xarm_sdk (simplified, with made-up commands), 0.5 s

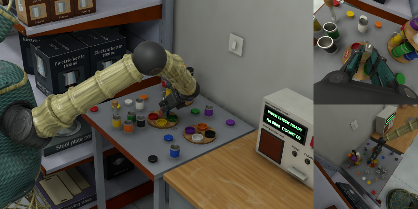R 748 -255 91, 11 70 -70, 99 -15 0, 21. Base. Camera -626 -1546 1223, 61 60 -51, 70 -71 1
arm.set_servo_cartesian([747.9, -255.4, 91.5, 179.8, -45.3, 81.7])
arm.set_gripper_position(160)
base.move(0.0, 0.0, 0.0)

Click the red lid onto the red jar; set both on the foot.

arm.set_servo_cartesian([748.0, -254.9, 91.5, 179.7, -44.7, 82.3])
arm.set_gripper_position(291)
base.move(0.2, 0.0, 0.0)
